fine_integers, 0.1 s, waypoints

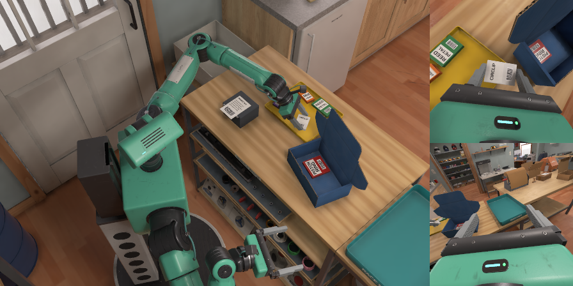R 415 -400 1205, 98 8 -18, 9 -100 1, 110. L 669 210 963, 52 -35 -78, -55 -83 1, 67. Base. Camera 171 -842 2404, 7 58 -81, 98 -19 -5
41516,-40018,120475,-23749,-1116,-19799,11000,66862,20993,96282,26713,-8005,9425,6738,0,0,0

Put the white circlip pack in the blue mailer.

41606,-40092,120438,-23751,-1118,-19803,11000,65098,20027,97224,27329,-6890,9427,5656,14,-28,-10
